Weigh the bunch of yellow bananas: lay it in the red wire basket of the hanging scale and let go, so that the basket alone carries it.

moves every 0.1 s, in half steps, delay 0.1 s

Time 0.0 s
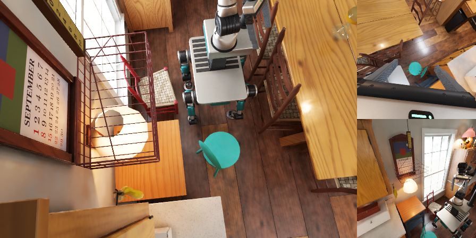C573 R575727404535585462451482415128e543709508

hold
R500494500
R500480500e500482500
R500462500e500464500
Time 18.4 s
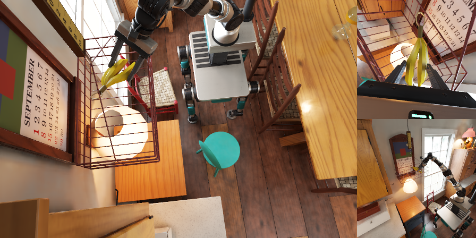C573 R437701353448577463422473556070e505707435

R487510489
R493504495500500500500
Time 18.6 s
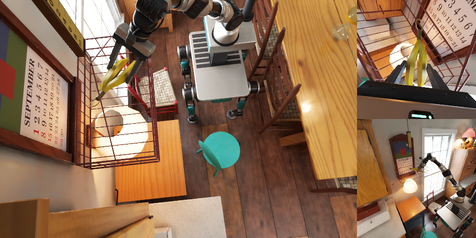C573 R435703351448577463422473556070e505708433

R500498498500500500492
hold
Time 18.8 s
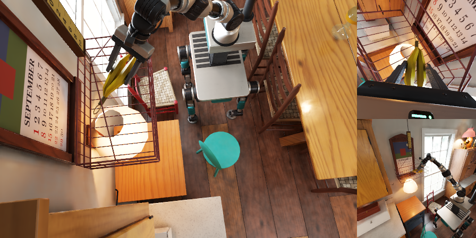C573 R435704351448577463421474556067e505709432

hold
R502498502500500500492
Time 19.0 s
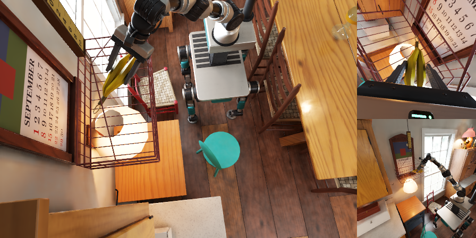C573 R434704351448577464422473556067e505709431

R500498502
hold
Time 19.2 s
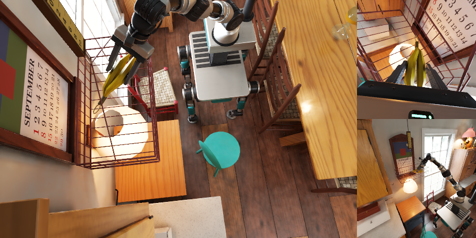C573 R435704351448577464422473556067e505709431

hold
hold
R500500500500500500519
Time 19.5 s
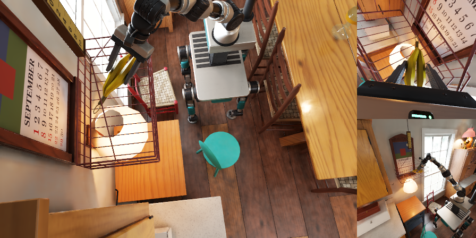C573 R435704351448577464421474556066e505709431

hold
hold
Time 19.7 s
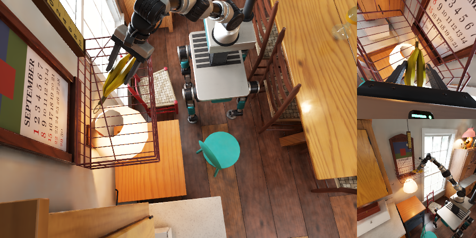C573 R435703351448577464421474556076e506709431

hold
R502494500498500502500
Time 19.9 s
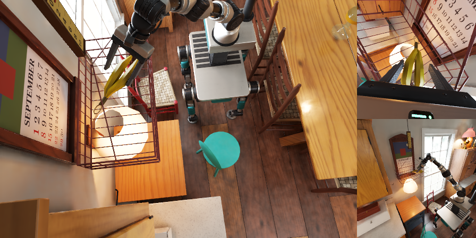C573 R435704351448577463421474556086e506709431

R508484501496500504500
R522462500493502507500
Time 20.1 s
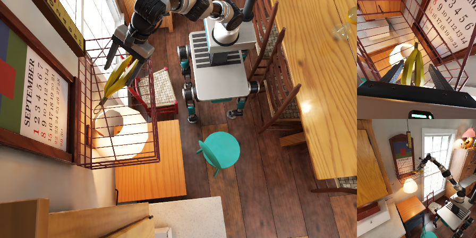C573 R435703351448577463422473556086e505709431

R540438500489502509500
R556416499485504511500
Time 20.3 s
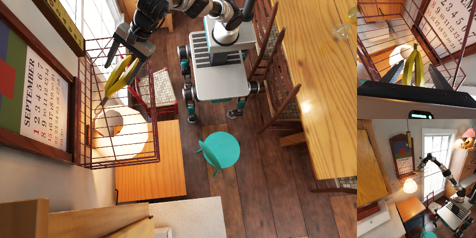C573 R436700351446575462422473557085e505708434

R566402502485504513500
R575400507485504513500
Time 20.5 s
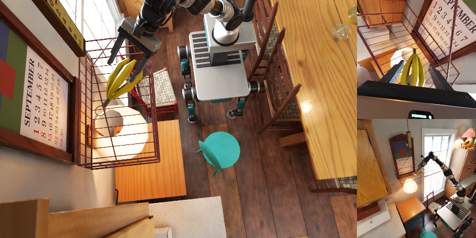C573 R441693351443571459424473559085e507705436

R586406515489502513500
R592418524491500513500e532464547
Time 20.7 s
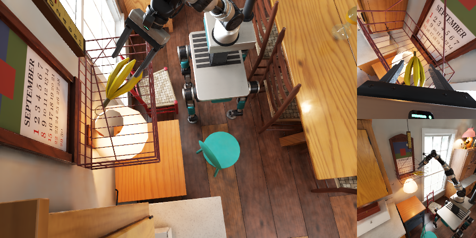C573 R448684351440567457426472561085e511702437

R599432533493498513500e524464568
R604452537495498512500e519464585
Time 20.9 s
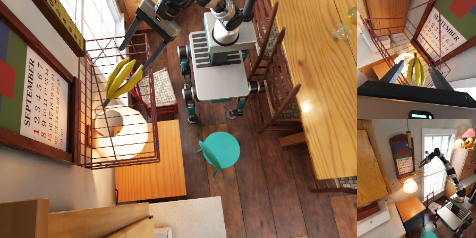C573 R456677354437564455427471562085e515699440

R604468541497496512500e522466588
R592482538501496510500e521472576
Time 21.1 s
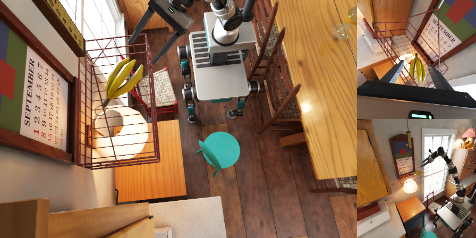C573 R464673357435560454428469562085e516696447

R569492530501496508500e517482557
R544498518e511490533
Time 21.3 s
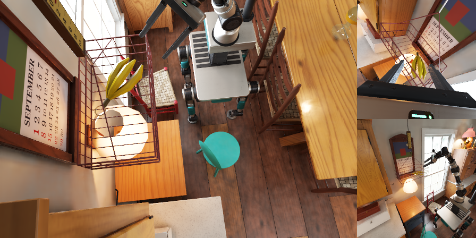C573 R472671360433558453428467561085e518693454

Re505496514
R508500503
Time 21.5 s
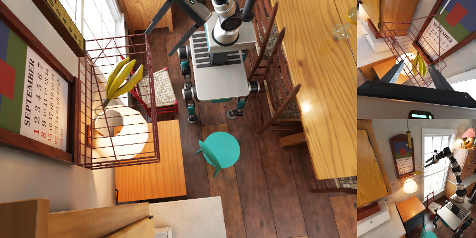C573 R476671362433557453428466561085e519692458

hold
hold
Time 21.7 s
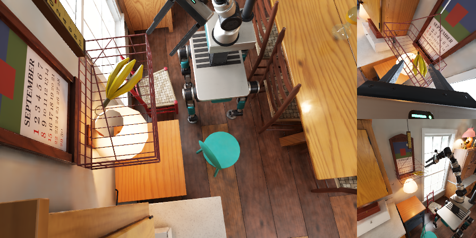C573 R476671362433557453428466561085e519692459

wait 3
R500502500
hold
hold
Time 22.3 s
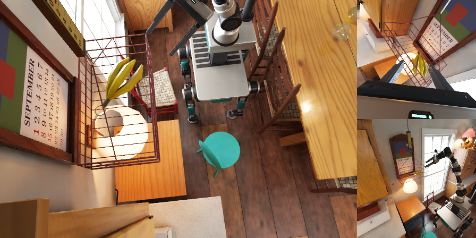C573 R476671362433557453428466561085e519692459

hold
hold
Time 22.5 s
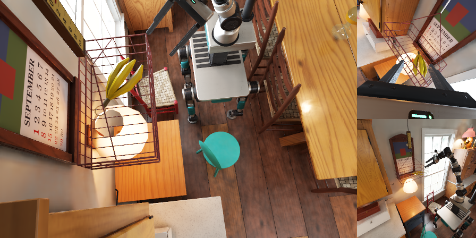C573 R476671362433557453428466561085e519692459

hold
hold
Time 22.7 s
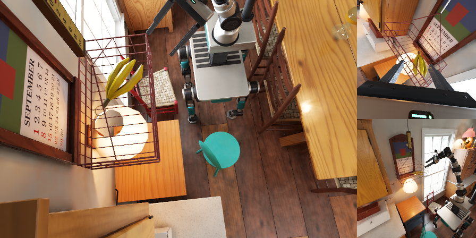C573 R476671362433557453428466561085e519692459

hold
hold
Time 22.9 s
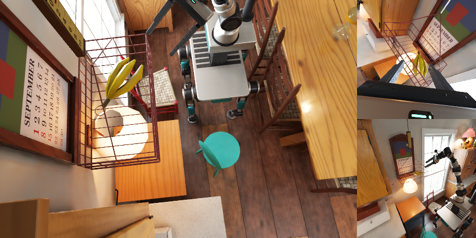C573 R476671362433557453428466561085e519692459

hold
hold
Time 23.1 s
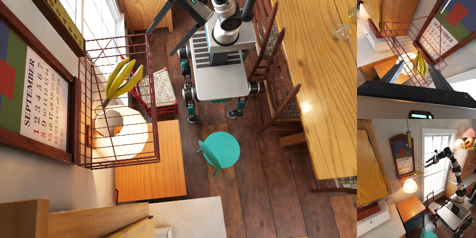C573 R476671362433557453428466561085e519692459

done
